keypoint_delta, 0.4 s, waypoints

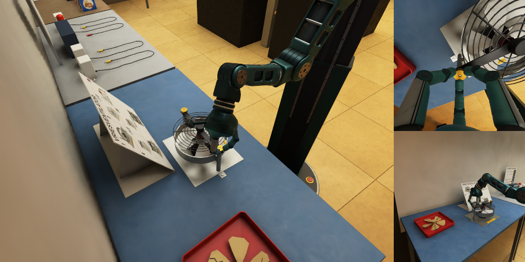R 52 585 480, 0 100 0, 45 0 89, 17, tips 0 -17 150, 16 9 152, -14 8 151. Base. Camera 717, -3 72 69, 100 4 0

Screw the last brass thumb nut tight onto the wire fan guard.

R500499502477500491521500509t500534475i456475456m541477460 B500500500
